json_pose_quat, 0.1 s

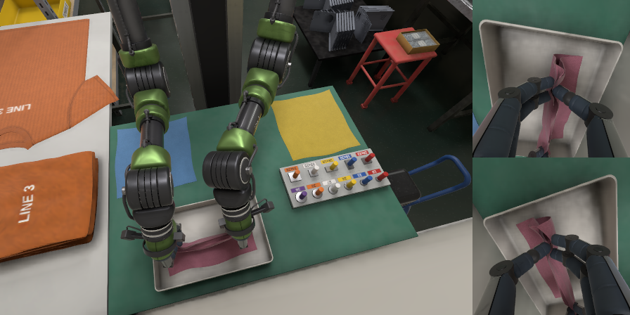R 646 -233 75, 0 -1 -100, -98 21 0, 0, tips 0 -10 143, 12 8 144, -12 4 145. L 645 -68 75, 0 0 -100, 100 5 0, 0, tips 0 10 143, 12 -4 145, -12 -6 145. Base. Camera 758 -100 707, -45 11 -89, 23 97 0
{"right": {"position": [0.646, -0.233, 0.075], "rotation": [0.001, 0.629, -0.778, 0.003], "gripper": 0.000, "thumb": [0.000, -0.010, 0.143], "index": [0.012, 0.008, 0.144], "middle": [-0.012, 0.004, 0.145]}, "left": {"position": [0.645, -0.068, 0.075], "rotation": [0.001, 0.688, 0.726, 0.001], "gripper": 0.000, "thumb": [0.000, 0.010, 0.143], "index": [0.012, -0.004, 0.145], "middle": [-0.012, -0.006, 0.145]}, "base": [0.000, 0.000, 0.000]}

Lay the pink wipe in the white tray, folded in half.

{"right": {"position": [0.635, -0.233, 0.064], "rotation": [0.001, 0.628, -0.778, 0.004], "thumb": [0.000, -0.003, 0.139], "index": [0.012, 0.004, 0.142], "middle": [-0.012, -0.005, 0.141]}, "left": {"position": [0.632, -0.067, 0.063], "rotation": [0.000, 0.688, 0.726, 0.001], "thumb": [0.000, 0.002, 0.139], "index": [0.012, 0.005, 0.141], "middle": [-0.012, 0.001, 0.142]}}
